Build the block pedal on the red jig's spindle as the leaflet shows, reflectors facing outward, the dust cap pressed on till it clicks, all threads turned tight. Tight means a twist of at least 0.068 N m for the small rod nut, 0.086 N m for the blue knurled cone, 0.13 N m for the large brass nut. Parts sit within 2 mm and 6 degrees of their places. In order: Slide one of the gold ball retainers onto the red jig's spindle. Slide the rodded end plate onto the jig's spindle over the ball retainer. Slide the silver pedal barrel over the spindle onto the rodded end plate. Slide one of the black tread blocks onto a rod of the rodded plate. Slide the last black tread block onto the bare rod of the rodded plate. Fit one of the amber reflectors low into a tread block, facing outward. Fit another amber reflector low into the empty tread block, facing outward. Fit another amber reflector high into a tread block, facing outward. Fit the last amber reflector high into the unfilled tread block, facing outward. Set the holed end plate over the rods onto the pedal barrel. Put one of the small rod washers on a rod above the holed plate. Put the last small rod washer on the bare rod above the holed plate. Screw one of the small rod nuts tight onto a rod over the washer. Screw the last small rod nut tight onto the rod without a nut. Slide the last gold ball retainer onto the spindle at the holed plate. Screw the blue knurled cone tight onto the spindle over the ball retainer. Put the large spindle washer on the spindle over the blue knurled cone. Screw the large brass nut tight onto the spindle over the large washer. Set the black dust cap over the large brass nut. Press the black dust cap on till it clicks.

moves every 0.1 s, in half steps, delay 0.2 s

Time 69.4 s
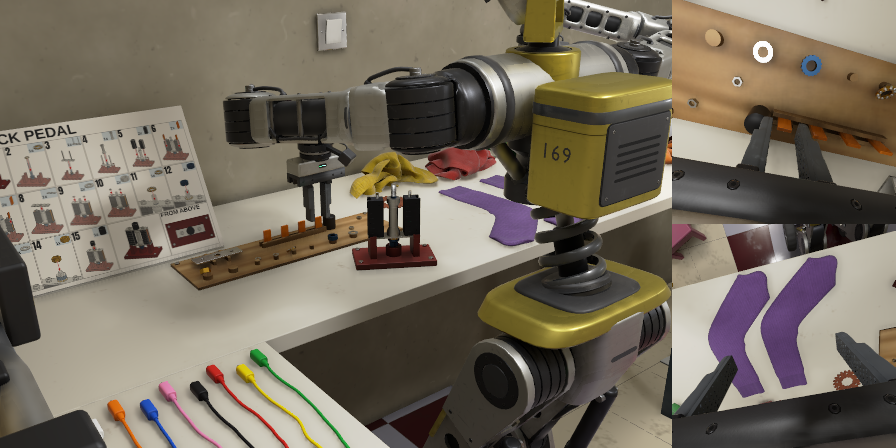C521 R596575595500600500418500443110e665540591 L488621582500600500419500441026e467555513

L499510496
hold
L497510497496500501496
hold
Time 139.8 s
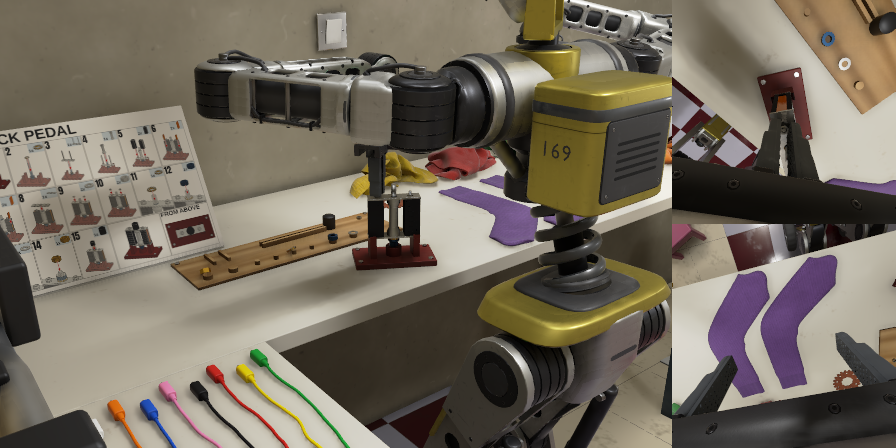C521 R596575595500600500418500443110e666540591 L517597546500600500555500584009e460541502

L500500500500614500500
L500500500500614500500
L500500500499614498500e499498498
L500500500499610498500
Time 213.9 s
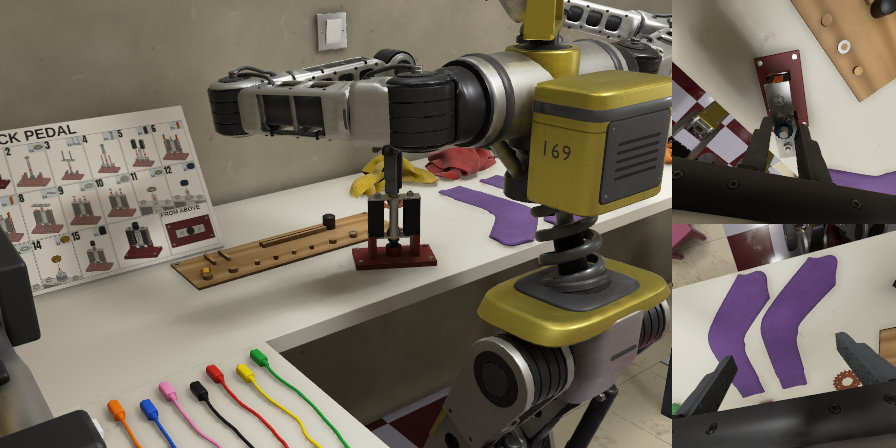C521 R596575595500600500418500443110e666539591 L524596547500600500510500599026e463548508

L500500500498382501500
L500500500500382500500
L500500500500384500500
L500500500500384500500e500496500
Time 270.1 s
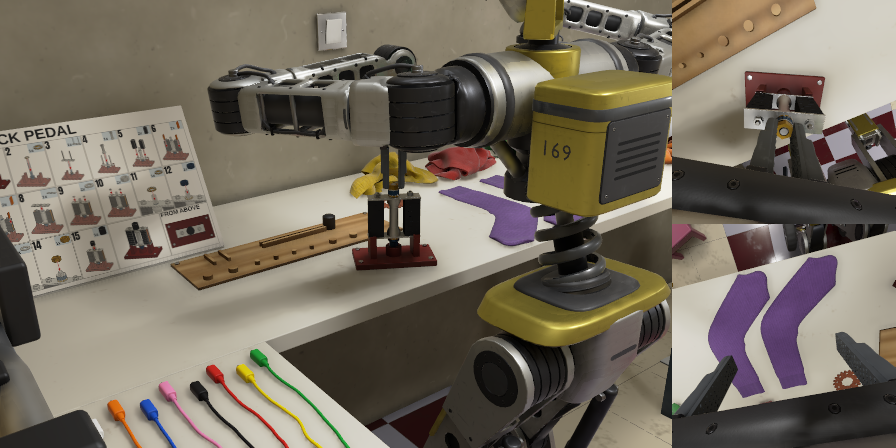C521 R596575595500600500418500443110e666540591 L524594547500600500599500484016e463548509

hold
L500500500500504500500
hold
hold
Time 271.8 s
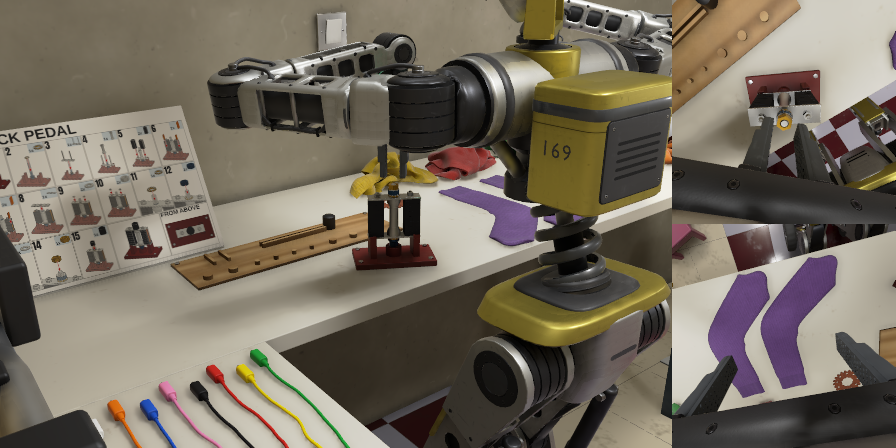C521 R596575595500600500418500443110e666540591 L523588548500600501598500478024e463545509

L449526567500476500500
L443542571500472500500e504512505
L441548574500472500500
L442548576503472501500
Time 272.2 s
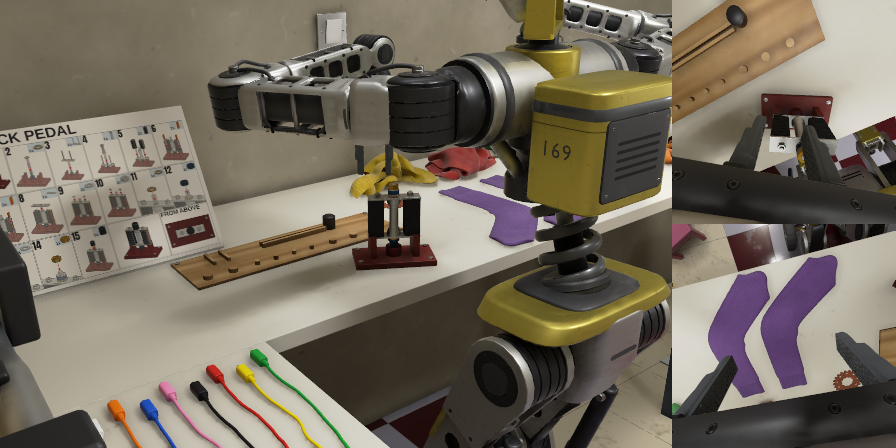C521 R596575595500600500418500443110e666540591 L513593561500600499600500495040e464547509

L442550576503470501500
L445552573501472502500
L449552567500476500500
L459548553502480499500
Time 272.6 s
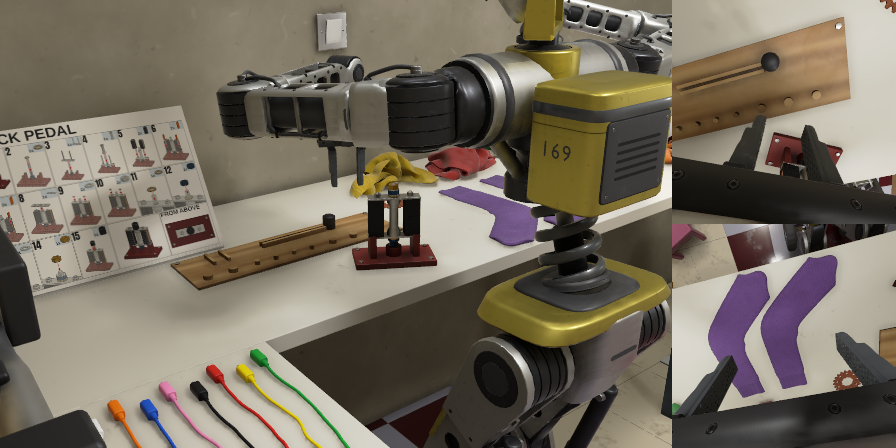C521 R596575595500600500418500443110e666540591 L500604578500600499599500517040e467551514

L471544538503484501500
L484536521
L494528506
L501516502
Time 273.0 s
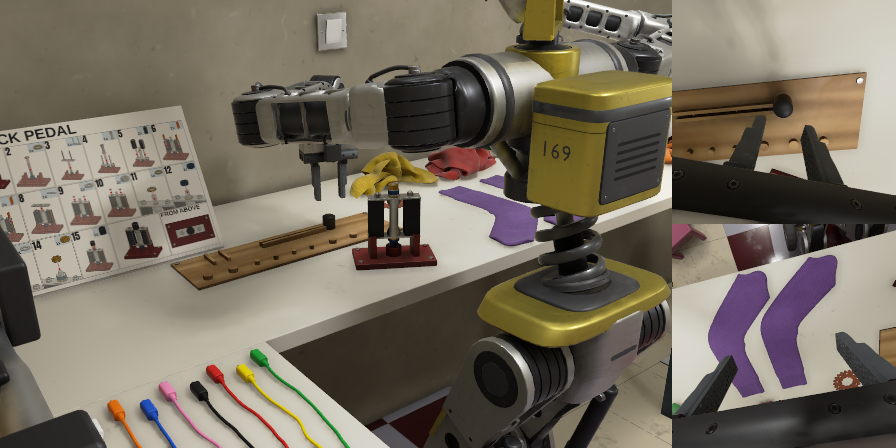C521 R596575595500600500418500443110e666540591 L493614586500600500596500528040e471556518

hold
hold
hold
hold
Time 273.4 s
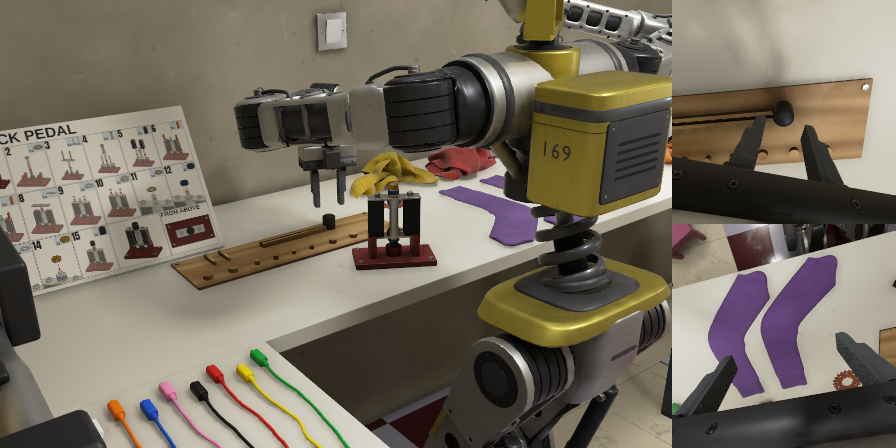C521 R596575595500600500418500443110e666540591 L494616586500600500596500528040e471557518

L498512501
L496526501
L496536501
L499536503
L500530500
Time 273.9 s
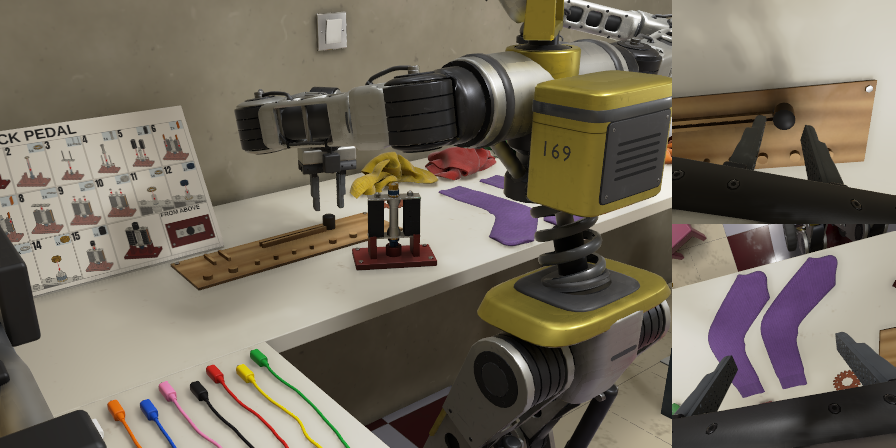C521 R596575595500600500418500443110e666540591 L493619587500600500596500528040e472559518

L500522500
hold
L500504500
L500500500500500500460
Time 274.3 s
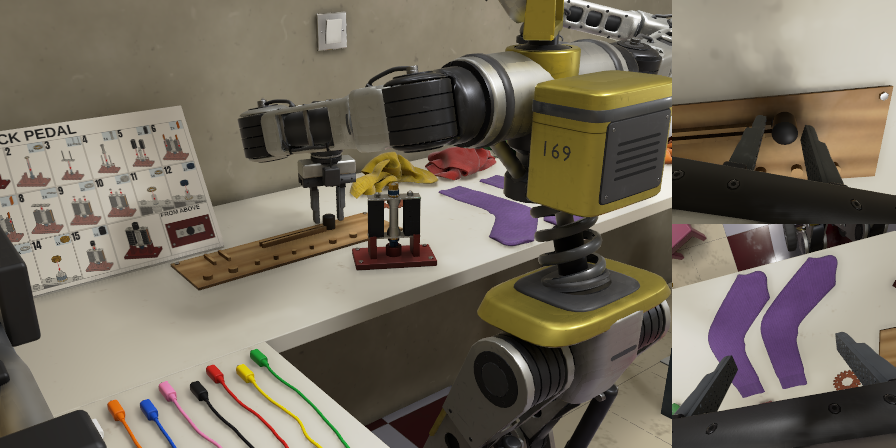C521 R596575595500600500418500443110e666540591 L493625587500600500596500528040e472562518

hold
hold
hold
hold
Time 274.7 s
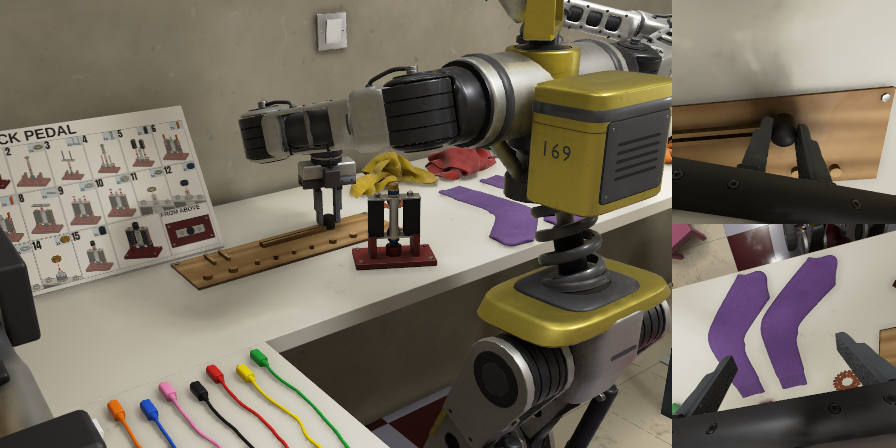C521 R596575595500600500418500443110e666540591 L493625587500600500596500528026e473562518

hold
L500484500e496484501
L500468500
L500466500
L501476497
L509470488
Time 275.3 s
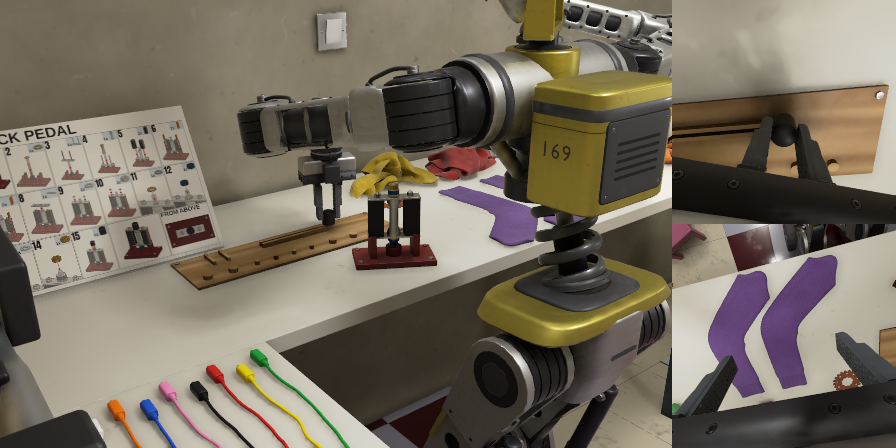C521 R596575595500600500418500443110e666540591 L493621587500600500596500528026e472558518

L520460474
L535446456
L548436438
L556432429
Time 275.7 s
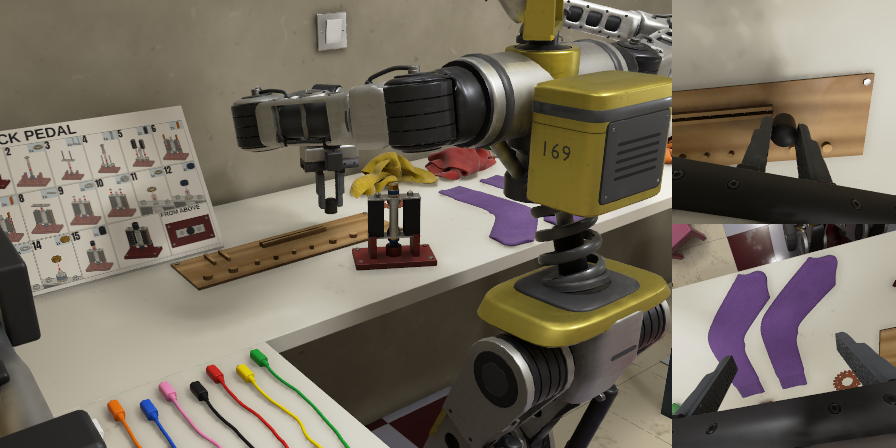C521 R596575595500600500418500443110e666540591 L496613583500600500596500528026e468555515

L557434427
L559434426e485470482
L559434426e493462492
L559436426
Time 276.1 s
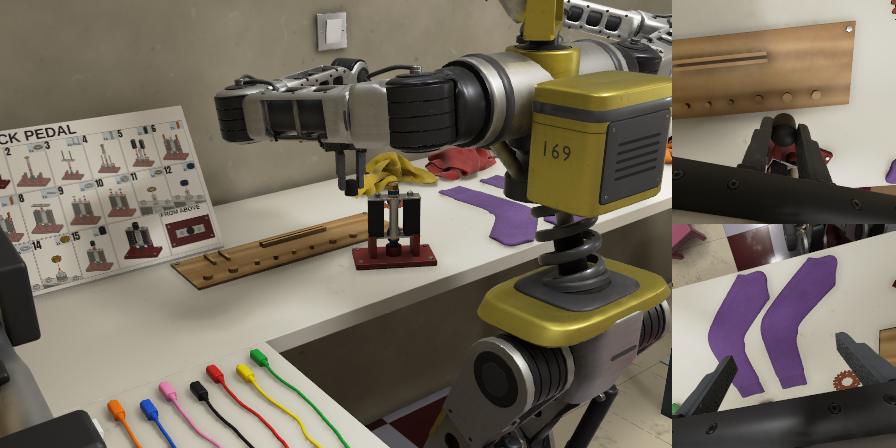C521 R596575595500600500418500443110e666540591 L508599567500600501596500528026e464549510

L557442429
L546458439
L535476456
L521502476
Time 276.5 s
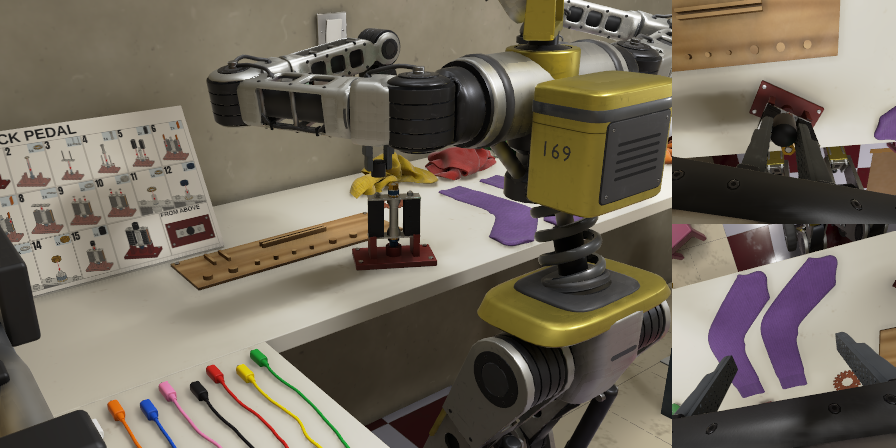C521 R596575595500600500418500443110e666540591 L520585551499600501596500528026e463543509

L509518490
L503516497
L501506502
hold
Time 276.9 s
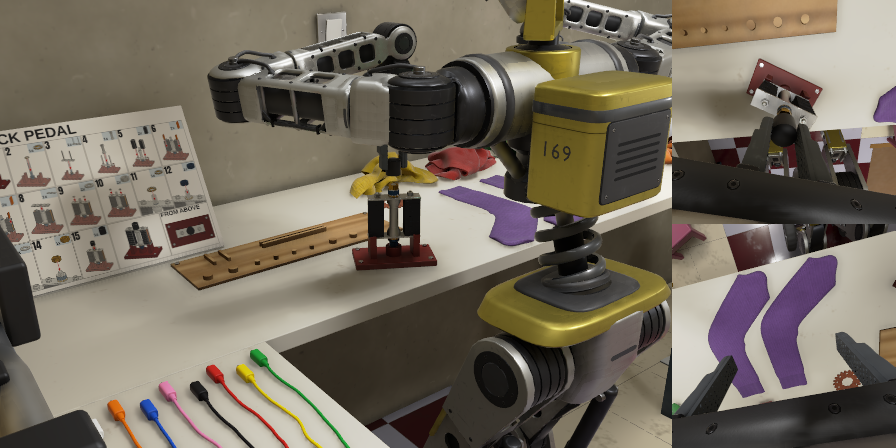C521 R596575595500600500418500443110e666540591 L524586546500600500596500528026e464544509

hold
L500512500
L500524500
L500530500
